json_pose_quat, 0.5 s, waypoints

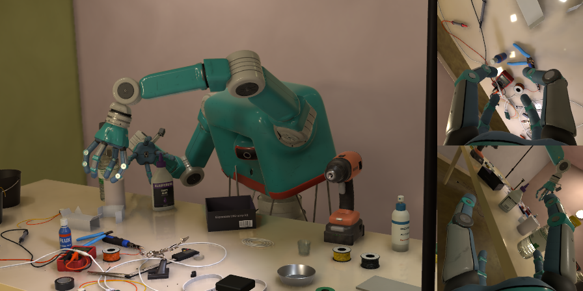R 395 -136 729, 17 98 -7, 99 -17 0, 126, tips 0 -73 123, 72 0 123, 0 72 123, -72 0 123. L 680 306 819, 39 1 -92, -62 -73 -27, 57, tips 0 35 123, 35 0 123, 0 -35 123, -35 0 123. Camera 1139 1988 1238, -41 -89 -21, -90 43 -4
{"right": {"position": [0.395, -0.136, 0.729], "rotation": [0.440, -0.561, -0.470, -0.521], "gripper": 0.126, "thumb": [0.000, -0.073, 0.123], "index": [0.072, 0.000, 0.123], "middle": [0.000, 0.072, 0.123], "ring": [-0.072, 0.000, 0.123]}, "left": {"position": [0.680, 0.306, 0.819], "rotation": [0.076, -0.912, 0.358, -0.186], "gripper": 0.057, "thumb": [0.000, 0.035, 0.123], "index": [0.035, 0.000, 0.123], "middle": [0.000, -0.035, 0.123], "ring": [-0.035, 0.000, 0.123]}}

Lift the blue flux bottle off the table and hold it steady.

{"right": {"position": [0.396, -0.136, 0.728], "rotation": [0.440, -0.562, -0.470, -0.520]}, "left": {"position": [0.770, 0.310, 0.762], "rotation": [0.091, -0.908, 0.353, -0.207], "index": [0.036, 0.000, 0.124], "middle": [0.000, -0.036, 0.124], "ring": [-0.036, 0.000, 0.124]}}
